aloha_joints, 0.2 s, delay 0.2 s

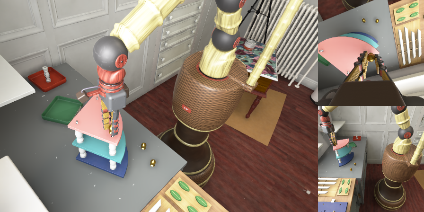R joints 0 27 19 73 0 61 -165, 710 4 1056, 0 0 -100, 25 97 0, 22. Torso joints 248. Base. Camera 997 371 1628, -59 -41 -70, -67 73 14
[-0.004, 0.475, 0.329, 1.278, 0.001, 1.057, -2.882, 0.17, 0.248, 0.000, 0.000, 0.000]

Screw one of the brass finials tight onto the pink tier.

[-0.004, 0.481, 0.339, 1.283, 0.001, 1.036, -2.881, 0.01, 0.248, 0.000, 0.000, 0.000]
